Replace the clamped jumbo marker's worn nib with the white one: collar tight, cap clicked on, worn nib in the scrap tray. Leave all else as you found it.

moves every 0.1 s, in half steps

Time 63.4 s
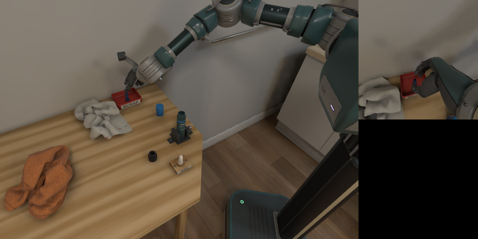C545 R453638442447585500499499600029t515524624i524569625m507569625r490541565l479540558e542561449

R562460416501454480500
R568468405503454479500r500499501l500499501
R570478401504456480500e507456502
R570484401505460482500e502462493
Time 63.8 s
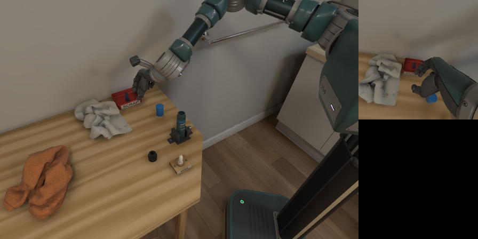C545 R467632422462591487467500595029t515524624i524569625m507569625r490540566l479539559e546550453

R571488400508460482500
R571490400510460484500
R571494400508460485500
R570496398508460485500
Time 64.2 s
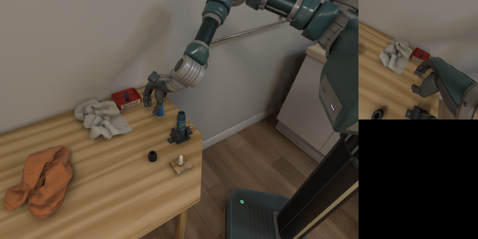C545 R482631401476596484442499581029t515524624i524569625m507569625r490540566l479539559e545544450

R570500398511460485500
R570504398512460487500
R572510397513458488500
R573516398515456487500e475516442
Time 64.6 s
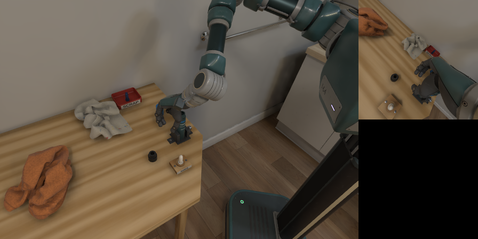C545 R494632382489599487423499564029t515524624i524569625m507569625r490540566l479539559e541542439

R567522404516456488500e476550460
R558532417518456490500e478568469
R542538439515462492500e483564475
R524534463510472496500e490542480
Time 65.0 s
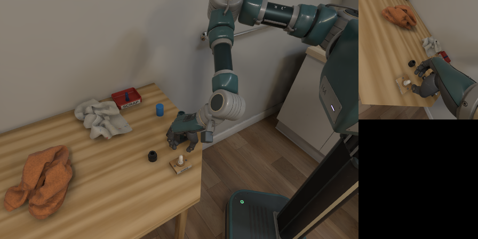C545 R506638366499600498407500538029t515524624i524569625m507569625r490540566l479539559e536553431

R510524484506484498500
R504514496
R501504499
hold
hold
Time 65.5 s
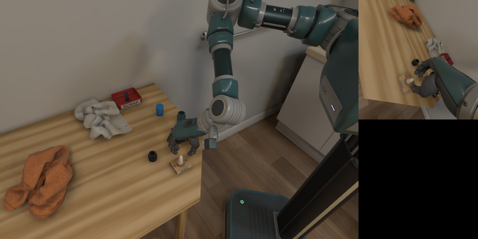C545 R507642364500600500405500531029t515524624i524569625m507569625r490540566l479539559e535556430

hold
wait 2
R500510497
R497522497
R499534496
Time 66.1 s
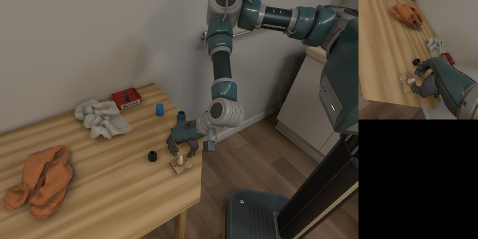C545 R507645364500600500405500531029t515524624i524569625m507569625r490540566l479539559e535557429

R499538496t500502500i500497500m500497500
R500534497t500504500i500495500m500495500
R501522499
Rt500504500e502522509
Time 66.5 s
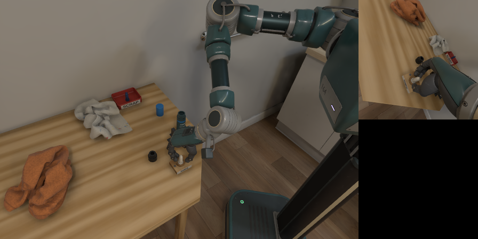C545 R507650364500600500405500531022t515527624i524565625m507565625r490540566l479539559e535561428

R501502499i500498500r500500499
Rt500501500i500499500r499500500
Rt500501500i500498500m500498500
Rt501506499i499496499m500496499r500500498l500500498
Rt500504500i500495500m500495500r501500500l501500500
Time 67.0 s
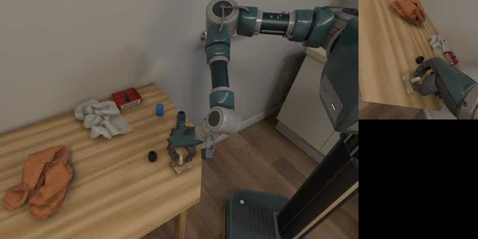C545 R507651364500600500405500531018t515530624i524563625m507563625r490540566l479539559e535564429

Ri500495500m500496500
Rt499502501m500496501r500500501l500500501
Rt500503500i500495500m500495500
Rt500504500i500495500m500495500
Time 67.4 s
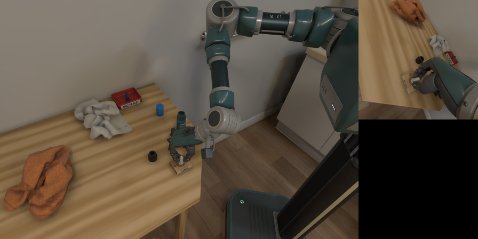C545 R507651364500600500405500531009t515534624i524557625m507558625r491540566l479539559e535564429

Rt500501500i500495500m500499500
Rt500502499i500499499m500498499
Rt501507498i499498499m499497498r500500499l501500499
Rt501512496i499497498m499494497r500500497l501500497
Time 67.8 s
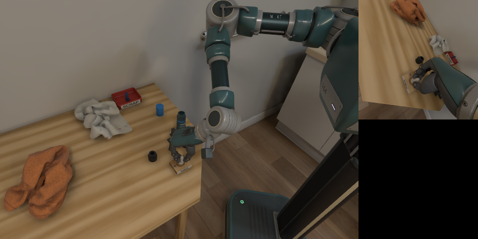C545 R507651364500600500405500531006t515534624i524554625m507556625r490540566l479539559e535564429

Rt501509497i499497499m499496498
Ri499496499r500500497
Rt500507498m500495498r500500497l501501497
Ri499496498
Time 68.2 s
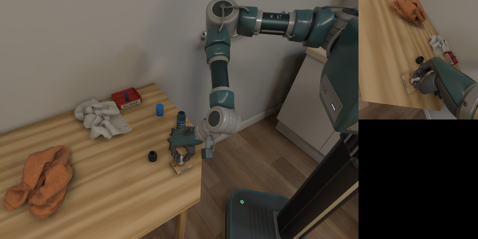C545 R507651364500600500405500531004t515536624i524555626m506556625r490540562l479539556e535564429

Rr500500497
Rm500496498r500500497l500500498
hold
R503494497
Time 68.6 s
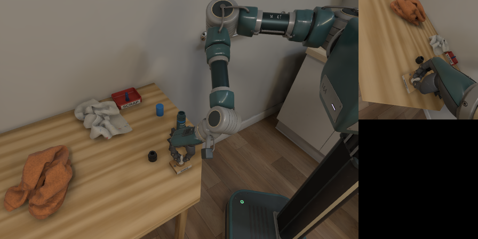C545 R507651364500600500405500531004t515536624i524554625m506555625r491540559l479540553e535564429

R501488499i499497499r499501499l500501499
R501480499
R501474499
R501456507500504500500r500501499l500501499
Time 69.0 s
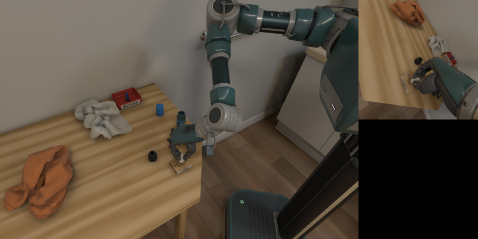C545 R507648364500600500405500531004t515536624i524554625m506555625r490540558l479541552e535561430

R500438518500508500500
R500420540501512501500
R502412562501514501500r500502499
R501412582500518500500
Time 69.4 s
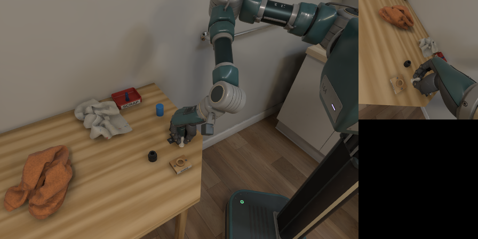C545 R507632372499600500408499538004t515536624i524554625m506555625r490541557l478541551e538551438

R500422591500518500500t500509497i499495498m500495498
R499438592501518499500t500510497
R500454585501518499500
R500480564500518500500t499507498i499497499m499496498
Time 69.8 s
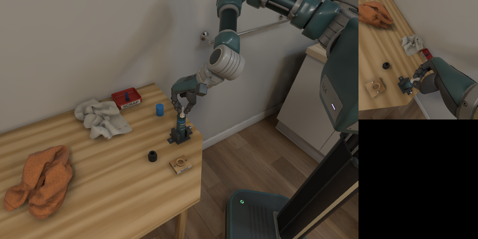C545 R507618391500600500413500550003t515536624i524554625m507556625r490543556l478541551e548543454

R502504541500514500500
R500520518
R501526504
R501520499503502500500
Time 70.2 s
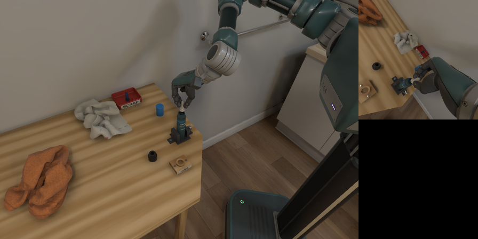C545 R507621397500600500417500555004t514536624i523554625m506556625r490543556l478541551e550545458

hold
R502498496500500500500
R503498497
hold
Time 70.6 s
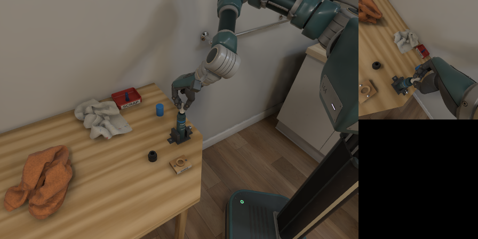C545 R507622397500600500417500556004t514536624i523554625m506556625r490543556l478541551e549545457

hold
hold
R502500493
R501500489
hold
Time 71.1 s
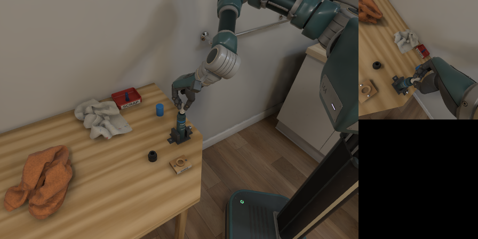C545 R507622397500600500417500556004t514536624i523554625m506556625r490543556l478541551e549545457

R502502496
R501504499
R500504500
R500502500
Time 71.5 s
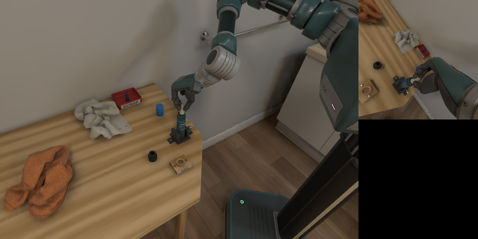C545 R507623396500600500417500556004t514536624i523554625m506556625r490543556l478541551e549546456

R503502500
R503502500
R503504500
hold
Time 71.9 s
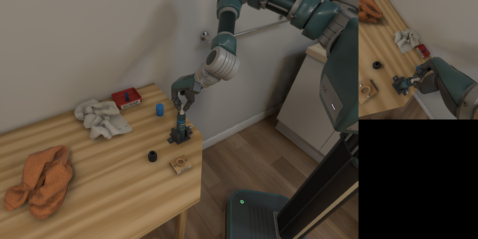C545 R507624397500600500417500556004t514536624i523554625m506556625r490543556l478541551e549546457

R501502499
R501502499
R501504499
Rt500508498i500496499
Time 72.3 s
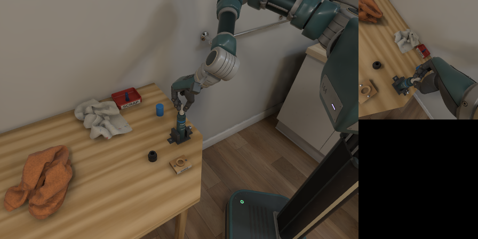C545 R506624397500600500417500556004t514536624i523554625m506555625r490543556l478541551e549546457

R503504497t500509498m500495498
R503504497t500510497i499495499
hold
Rm500493497
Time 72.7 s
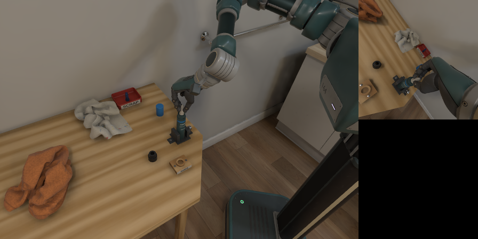C545 R506625397500600500417500556003t515537624i524554626m506556625r490543556l478541551e549547457

Rt500508497m500494497
Rt499506498i499496498m500495498
hold
Rt500507498
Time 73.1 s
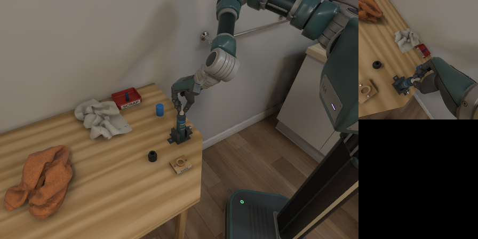C545 R507624397500600500417500556003t514536624i523553625m507556625r490543556l478541551e549547457

Ri500497499
hold
hold
Rt500504499i499499500m500497499
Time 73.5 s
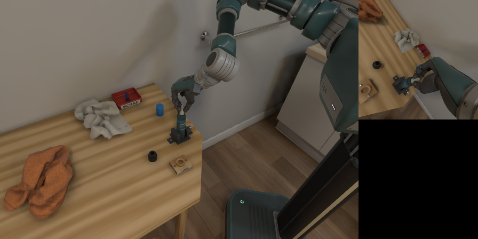C545 R507624397500600500417500556003t514536624i524553625m507556625r490543556l478541551e549546457

Rt499500500i499500500m500499500
R501500499t500499500i500501500m500501500
Rt500498500i500502500m500502500
Rt500498500i500503500m500503500
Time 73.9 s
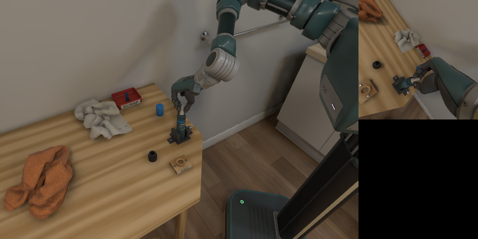C545 R507625397500600500417500556007t514534624i524555625m507557626r490543556l478541551e549547457

Rt500497500i500503500m500503500
R502500496t500496500i500507500m500506500r500499502l500499501
Rt501498500r500497504l500498505
Rm500503499r500498506l500499504
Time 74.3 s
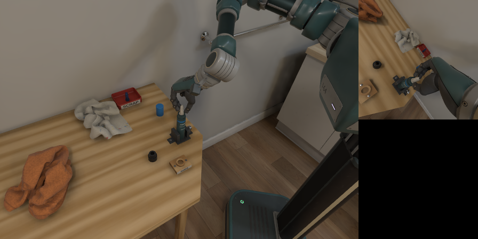C545 R507625396500600500417500556014t514531624i524560625m507562626r490542557l478541552e548547456

Rr500499504l500499503
Rl501499503
Rr500500502
Rr500500502l501499503
Rr500500502
Rr500500502
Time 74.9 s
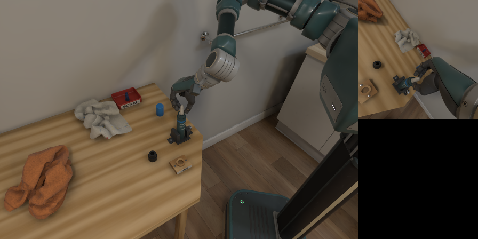C545 R506625396500600500417500556017t515531624i524563625m507563625r490540564l479539558e548547456

R501494499t500494500i500506500m500506500r500500502l500501501
R501486499t500489500i500512500m500511500
R501472499t500486500i500514500m500513500
R503460497
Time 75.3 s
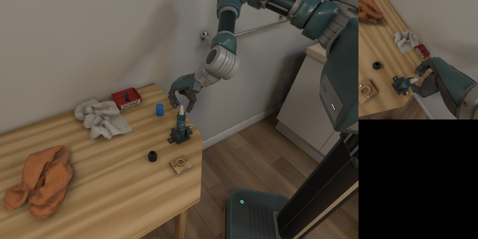C545 R506622397500600500417500556036t515522624i524573625m507573625r490540566l479539560e549545457

R499460493500494500500
R491472487500486500500i500501500
R477496475500476500500
R463522458501466501500
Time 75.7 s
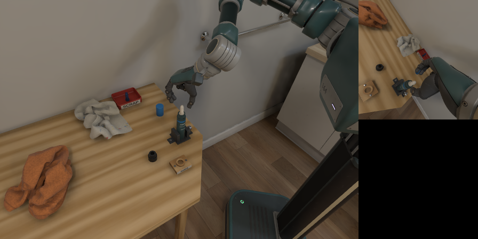C545 R505616395500600500413500550046t515516624i524577625m507577625r490540566l479539560e550542457

R451546442500460500500
R445562434500458500500e469534458
R442574434499460501500
R445580434500460503500
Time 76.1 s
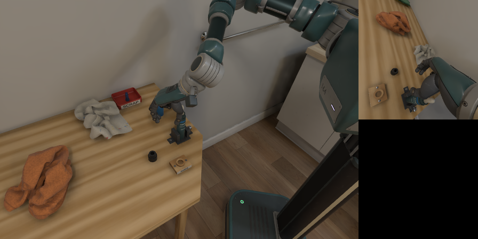C545 R492628382500600500402500521046t515516624i524577625m507577625r490540566l479539560e544549449

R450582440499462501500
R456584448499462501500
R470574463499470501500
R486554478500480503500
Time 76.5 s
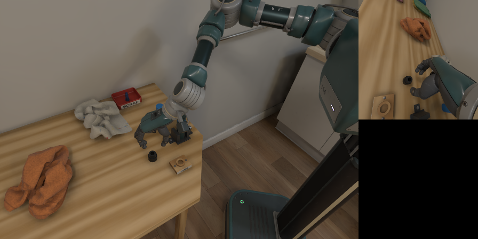C545 R483643373500600500400500497046t515516624i524577625m507577625r490540566l479539560e539560441

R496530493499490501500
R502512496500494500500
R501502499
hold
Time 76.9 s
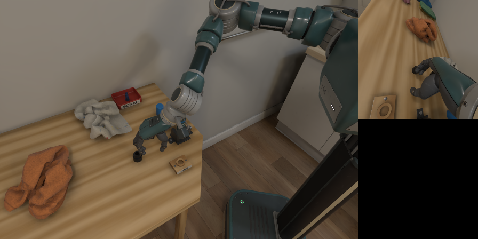C545 R482649371500600500401500490046t515516624i524577625m507577625r490540566l479539560e539562440

hold
hold
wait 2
R500488497500498500500
R495476497500494500500
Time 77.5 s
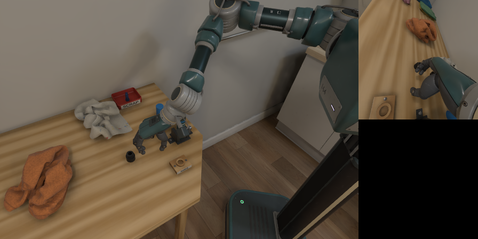C545 R482648371500600500401500489046t515516624i524577625m507577625r490540566l479539560e539562441

R478466496500488500500
R459468496500480500500
R438478496500474500500
R428494494500470500500
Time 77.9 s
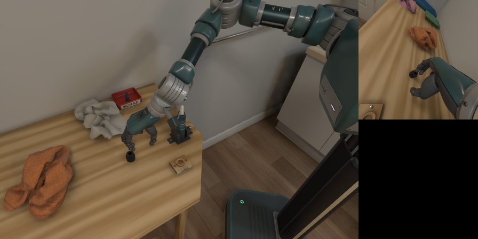C545 R474642371501600500403501477046t515516624i524577625m507577625r490540566l479539560e538558440

R434512494499472501500
R451526496500478503500
R475532498500486503500e495542486
R492528497501492501500e500542497
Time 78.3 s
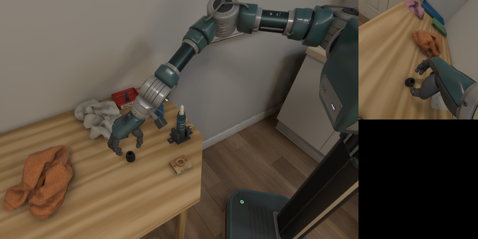C545 R463647370500600500408500461046t515516624i524577625m507577625r490540566l479539560e537563435

R500516500
R501506499500498500500
hold
R503500497
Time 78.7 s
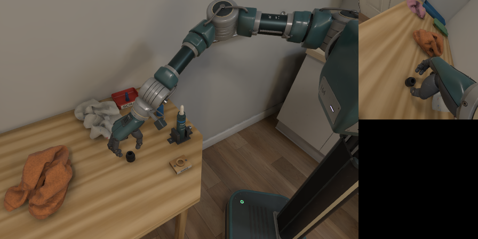C545 R462649371500600500409500459046t515516624i524577625m507577625r490540566l479539560e537566435

hold
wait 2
R506510498
R507522496
R507534496
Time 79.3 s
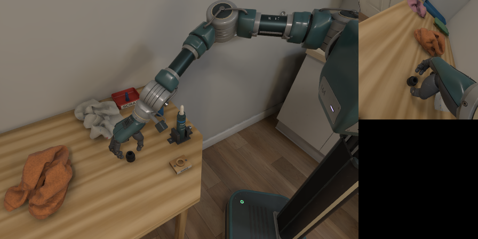C545 R463652370500600500409500459046t515516624i524577625m507577625r490540566l479539560e537567435

R504536496t500503500i500497500m500498500
R504530499t500506500i500495500m500496500
R504520499i500495500m500496500
R501510499t500502500i500499500m500499500
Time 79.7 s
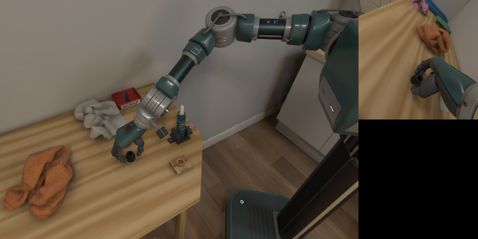C545 R464657370500600500409500459038t515520624i524573625m507574625r490540566l479539560e537571434

Rt501509498i499496499m499496499r500500498l500500499
Rt500501500i500499500m500499500r499500500l500499500
Rt501507499i500496500m500497500r500500498l500500499
Rt500498501i500500501m500500501r500500501l500500501
Rt500502500i500496500m500496500
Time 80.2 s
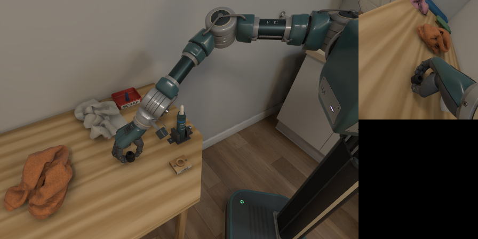C545 R463658370500600500409500459030t515525624i524570626m506571625r490540565l478539559e537572433

Rt499502501i500495500
Ri500494500m500495500
Rt500499500i500497500m500501500
Rt501508498i499497499m500497499r500500499l501500499
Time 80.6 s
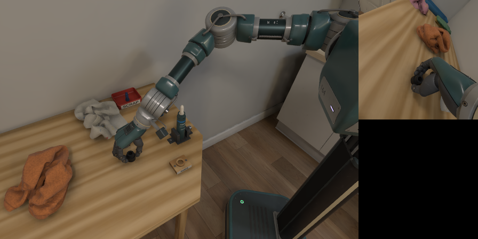C545 R463658370500600500409500459028t515524625i524566626m506569625r490540566l478539560e537572433

Rt502518495i499493498m500493498r500500497l501500497
Rt503524493i499490497m499490497
Rt502522493r500500497
Rt502522493i498488496m499488496r500500497l501500497
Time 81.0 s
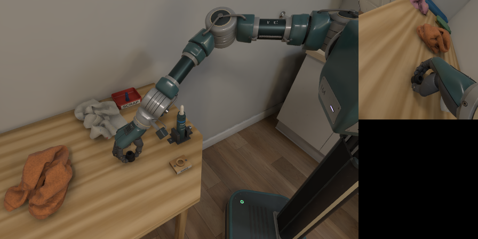C545 R463658370500600500409500459024t515528624i524566626m506568625r490540563l479539557e537572433

hold
Rr500500497
R501496499r500500497l500500498
R501486499
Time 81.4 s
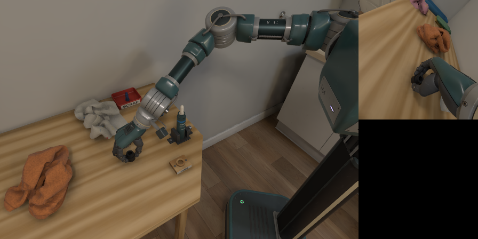C545 R463658370500600500409500459024t515528624i523566625m505568625r490540559l479539554e537572433

R504474499r500501497l500500498
R515456505500498500500
R529442515500494500500
R545426527500492500500r499501499l500501499
